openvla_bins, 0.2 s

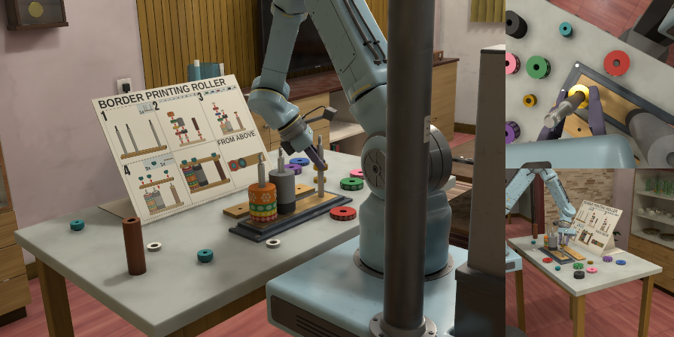R 153 -10 1308, 61 77 17, -11 30 -95, 30. Base. Camera 489, -5 -95 -30

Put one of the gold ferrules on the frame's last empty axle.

129 152 136 128 128 128 98 128 128 128
